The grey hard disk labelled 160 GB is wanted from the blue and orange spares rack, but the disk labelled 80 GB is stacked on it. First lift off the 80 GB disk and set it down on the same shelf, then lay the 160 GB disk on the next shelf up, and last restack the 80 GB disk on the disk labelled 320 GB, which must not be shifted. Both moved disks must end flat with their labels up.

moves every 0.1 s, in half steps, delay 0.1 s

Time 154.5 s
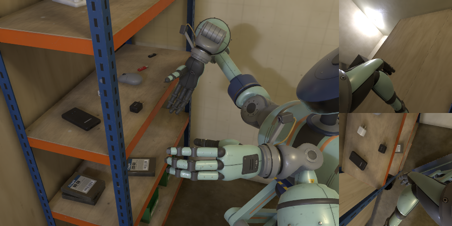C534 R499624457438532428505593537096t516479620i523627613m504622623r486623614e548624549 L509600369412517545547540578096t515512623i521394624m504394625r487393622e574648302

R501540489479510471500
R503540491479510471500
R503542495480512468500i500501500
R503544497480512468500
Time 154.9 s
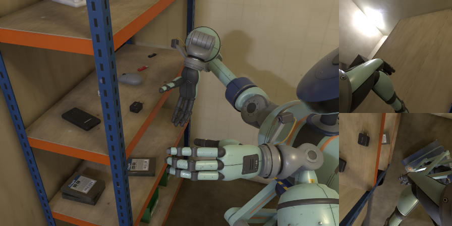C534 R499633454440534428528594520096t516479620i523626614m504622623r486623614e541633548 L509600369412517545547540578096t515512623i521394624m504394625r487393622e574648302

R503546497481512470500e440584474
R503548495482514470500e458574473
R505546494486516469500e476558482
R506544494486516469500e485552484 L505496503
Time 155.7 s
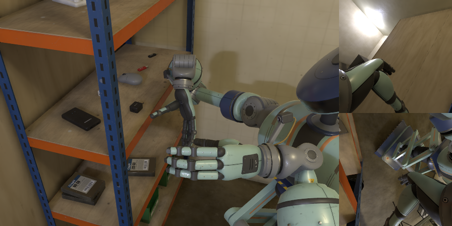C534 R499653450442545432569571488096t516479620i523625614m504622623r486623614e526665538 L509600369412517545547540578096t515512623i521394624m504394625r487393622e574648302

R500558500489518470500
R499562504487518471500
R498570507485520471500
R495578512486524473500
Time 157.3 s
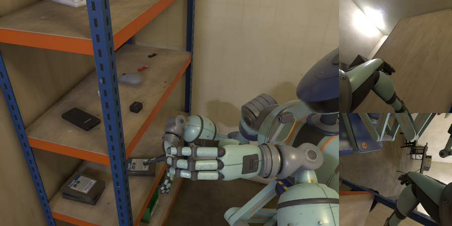C534 R485717466426559468550516415096t516479620i523625614m504622623r486623614e575719519 L509600369412517545547540578096t515512623i521394624m504394625r487393622e574648302

R481528514496516495500
R490516509
hold
hold
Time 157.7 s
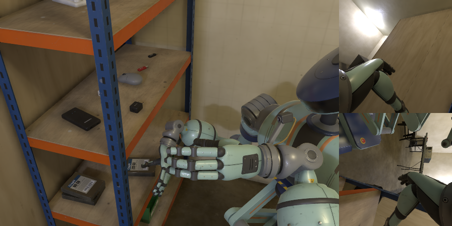C534 R481723468425561474542513410096t516479620i523625614m504622623r486623614e577721516 L509600369412517545547540578096t515512623i521394624m504394625r487393622e574648302

hold
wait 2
R500496500
hold
R500498500
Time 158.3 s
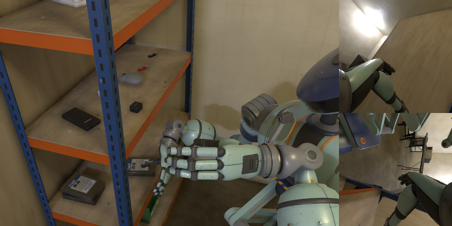C534 R481722468425561474542513410096t516479620i523625614m504622623r486623614e576721516 L509600369412517545547540578096t515512623i521394624m504394625r487393622e574648302

hold
hold
R489510505499508498500
R474522512499516496500e479512479
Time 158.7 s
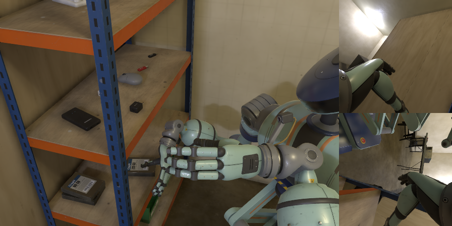C534 R481723468425561474541513410096t516479620i523625614m504622623r486623614e576721516 L509600369412517545547540578096t515512623i521394624m504394625r487393622e574648302

R459532517496522495500
R446536521496526493500
R431538521495530491500
R420538520494534487500
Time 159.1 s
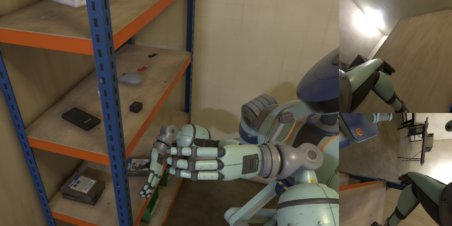C534 R470730472425564486526509404096t516479620i523625614m504622623r486623614e573724512 L509600369412517545547540578096t515512623i521394624m504394625r487393622e574648302

R412534519495536485500
R407528518495534483500
R405524516494534481500
R406520514494532481500
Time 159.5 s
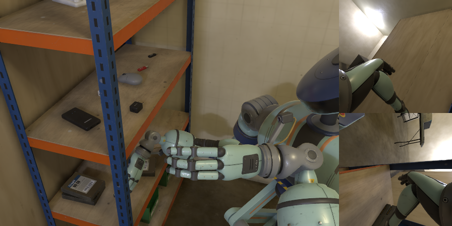C534 R450738476432573502501504400096t516479620i523625614m504622623r486623614e559724506 L509600369412517545547540578096t515512623i521394624m504394625r487393622e574648302

R406514514492530480500
R408508515491528478500e394468461
R417504515493526477500
R428500511493524477500
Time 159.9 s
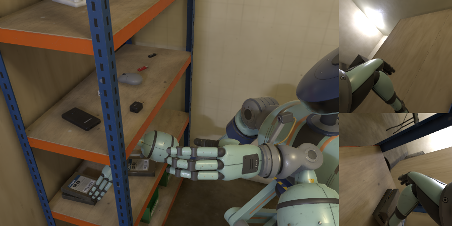C534 R430742480446584511480500402096t516479620i523625614m504622622r486623614e540720500 L509600369412517545547540578096t515512623i521394624m504394625r487393622e574648302

R441492514494520479500
R452486515496516480500
R462480514497512482500
R471478509498510486500
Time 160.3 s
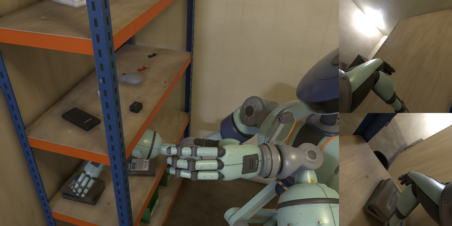C534 R418741483462591515467501406096t516479620i523625614m504622622r486623614e523710496 L509600369412517545547540578096t515512623i521394624m504394625r487393622e574648302

R481480506499508490500
R487484504500504492500
R495490504
hold
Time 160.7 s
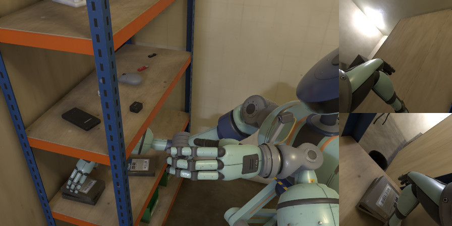C534 R414738484470594516462504407096t516479620i523625614m504622622r486623614e515702495 L509600369412517545547540578096t515512623i521394624m504394625r487393622e574648302

hold
hold
R501514498
R501532496500498500500
R501538496
